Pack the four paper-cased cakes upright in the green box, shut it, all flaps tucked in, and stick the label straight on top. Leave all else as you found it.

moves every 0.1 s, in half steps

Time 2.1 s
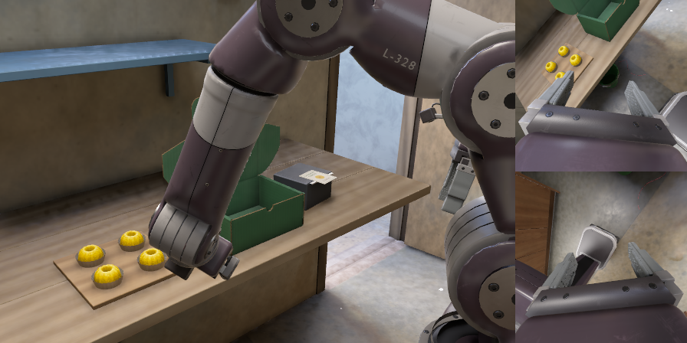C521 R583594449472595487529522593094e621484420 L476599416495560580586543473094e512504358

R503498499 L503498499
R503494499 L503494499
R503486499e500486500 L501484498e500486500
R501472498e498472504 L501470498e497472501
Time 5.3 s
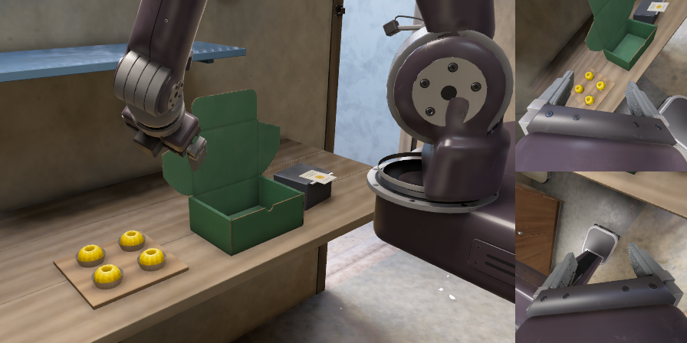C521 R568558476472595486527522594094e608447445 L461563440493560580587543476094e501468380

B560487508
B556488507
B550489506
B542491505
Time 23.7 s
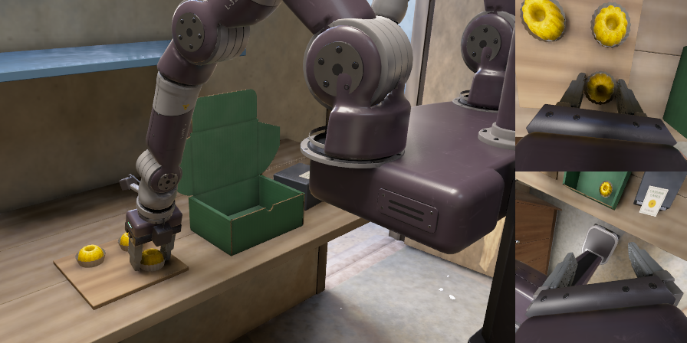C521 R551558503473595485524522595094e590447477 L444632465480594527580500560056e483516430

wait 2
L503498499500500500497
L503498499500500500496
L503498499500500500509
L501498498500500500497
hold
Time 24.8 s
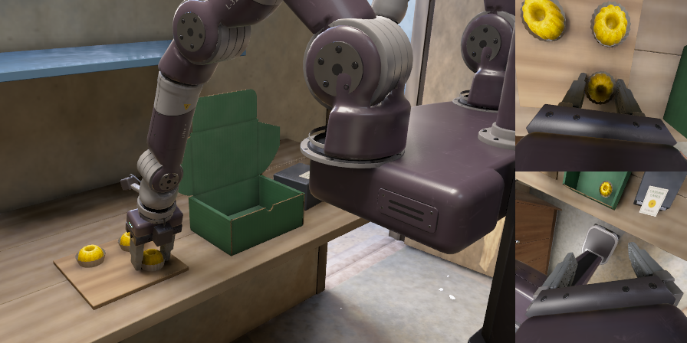C521 R551558503473595485524522595094e590447477 L444632465479594527580500560052e483516430

L500500500500500500496
L500498500500500500509
L501498498500500500497
L503492499
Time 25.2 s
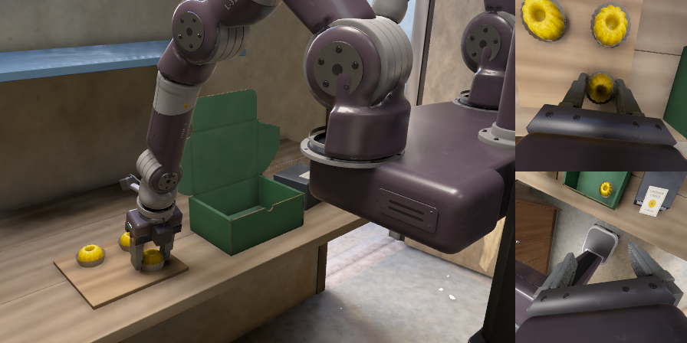C521 R551558503473595485524522595094e590447477 L444632465480594527580500560051e483516430

L506460500500502500509
L513426505498506499500
L534424516496516494497
L556440527496526490509
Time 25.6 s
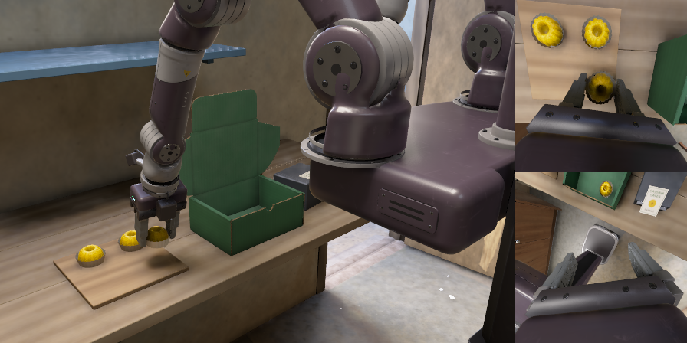C521 R551558503473595485524522595094e590447477 L449619468484595527585499553050e483504432

Re498500499 L567454532492532488500e495436543
Re502500501 L568464534491534490500e495446550
Re501500498 L569470537491534490500e503454555
Re502500496 L570472539489532491500e511462558
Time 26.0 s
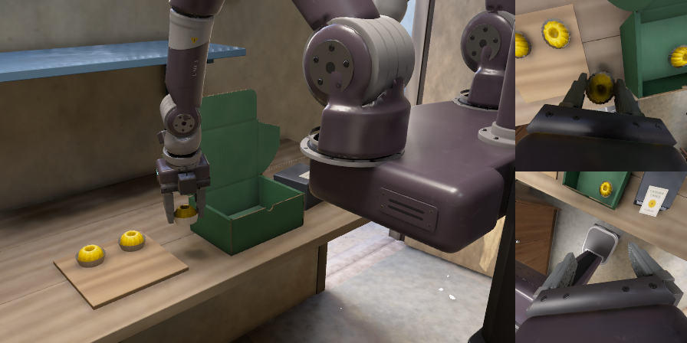C521 R551558503473595485524522595094e590447477 L463611476496597522595496531051e484492442

L572476545487532495500
L574482552488532497500
L571490559487530499500
L566496566487528501500
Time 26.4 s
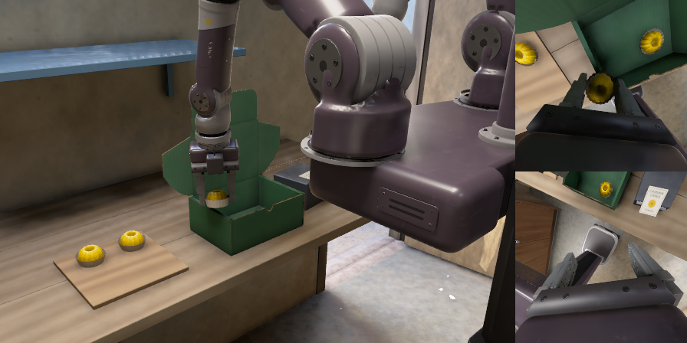C521 R551558503473595485524522595094e590447477 L477608486501599514599497511051e491487456

L565500570490528503500
L558500565492526503500
L536498538495514502500
L513498512499504502500
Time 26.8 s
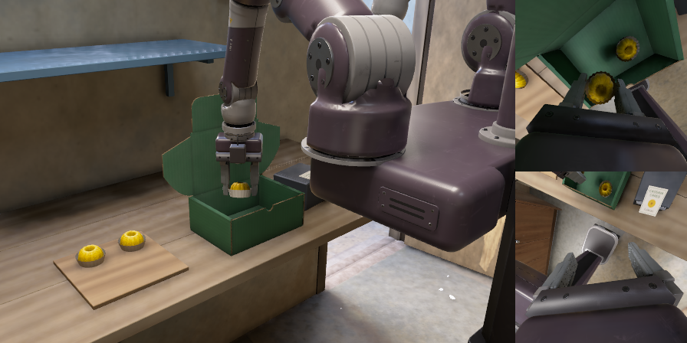C521 R551558503473595485524522595094e590447477 L490609499500600506600500494051e501490464

hold
hold
hold
hold
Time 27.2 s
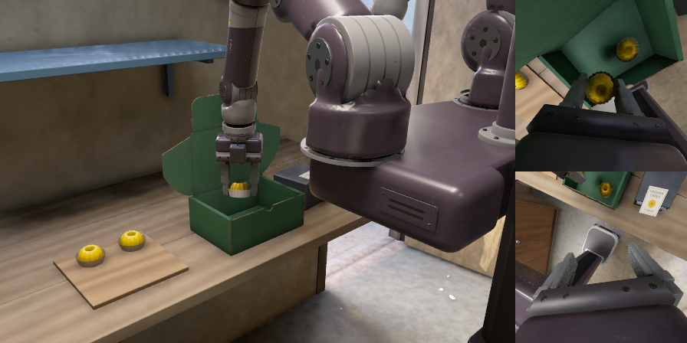C521 R551558503473595485524522595094e590447477 L489609499500600507600500494051e501490464

L501542498
L501586498500498500500
L498604499
L498598499
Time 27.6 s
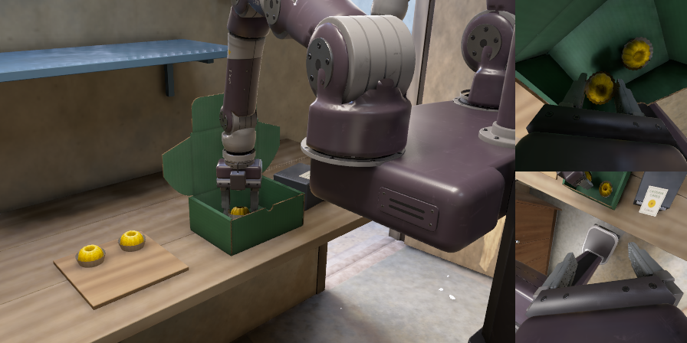C521 R551558503473595485524522595094e590447477 L489627499501600506600500495051e500503469

L499568497
L501536498
L502514496
hold
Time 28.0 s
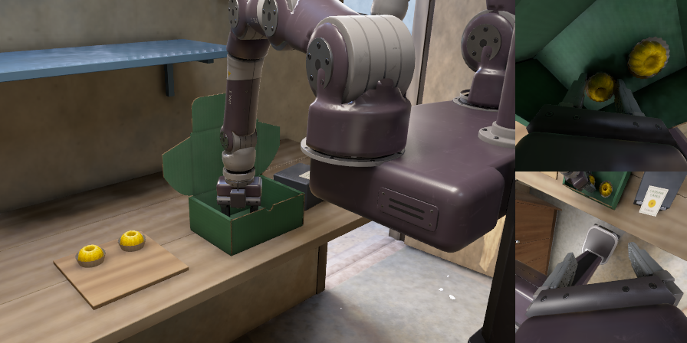C521 R551558503473595485524522595094e590447477 L489634499500600507600500495051e499512470

L501500498
hold
L500498500500500500513
hold
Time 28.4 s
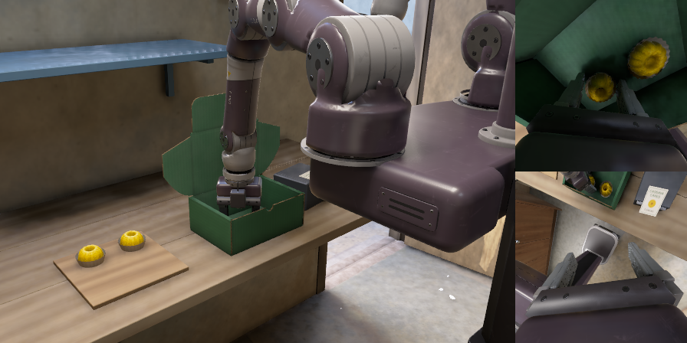C521 R551558503473595485524522595094e590447477 L489634499500600507600500495064e499512470

L501498498
hold
L501492498
L501454498
L502414496
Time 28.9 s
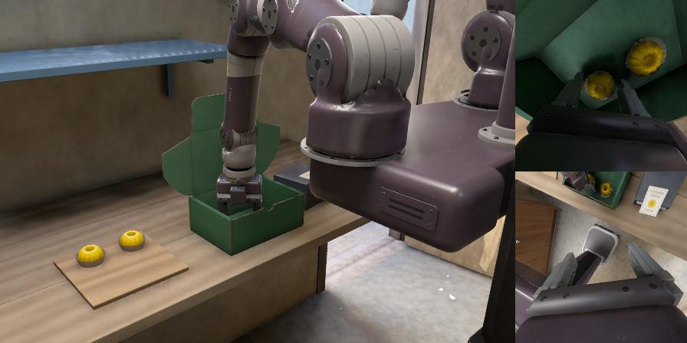C521 R551558503473595485524522594094e590447477 L489630499500600507600500495064e499508470

L502394496
L496398490500496500500
L473424472504486500500
L451456452507476499500
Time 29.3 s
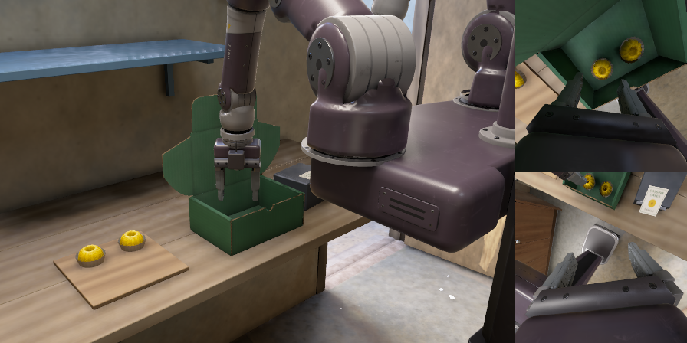C521 R552558503473595485524522594094e590447477 L487610496500600509600501499064e499490463

L437478442509470499500
L434492441509470499500
L431498448511468500500
L429500456514468503500
